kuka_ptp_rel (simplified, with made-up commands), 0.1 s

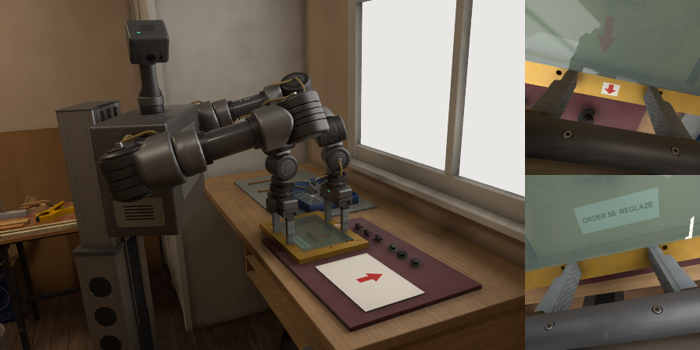R joints 104 -11 -107 107 -67 8 2, 373 53 43, -2 0 -100, 42 -91 -1, 81. L joints 106 13 -120 96 -63 13 17, 535 130 43, 1 1 -100, -42 91 1, 80. Torso joints 669. Base. Camera 394 -1080 556, -6 96 -28, 100 5 -5

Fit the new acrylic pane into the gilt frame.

R: PTP_REL {A1 0.10, A2 0.07, A3 0.18, A4 0.52, A5 -0.07, A6 -0.06, A7 0.44}
R: GRIP(80.3)
L: PTP_REL {A1 0.07, A2 0.01, A3 -0.04, A4 -0.38, A5 -0.05, A6 0.23, A7 -0.36}
L: GRIP(80.0)
